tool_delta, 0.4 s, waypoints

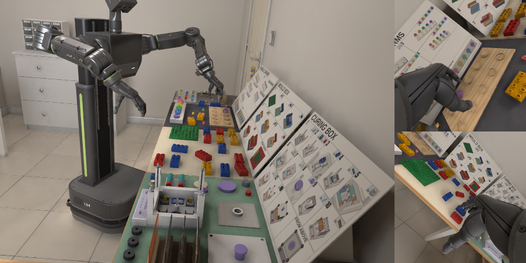R -219 348 1034, 0 100 0, 100 0 6, 81, tips 13 -10 103, 18 89 104, 3 90 105, -11 90 102, -24 88 86. L 132 419 1589, -1 100 0, -91 -1 42, 30, tips 13 -10 104, 12 -69 105, 5 -37 62, -8 -34 55, -18 -33 50. Base. Camera 515, 3 36 93, 100 -8 0

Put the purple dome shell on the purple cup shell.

R500500500500500500500t500500500 L444452510501500498499i500500500m500500498r500500500l500500500 B500500500
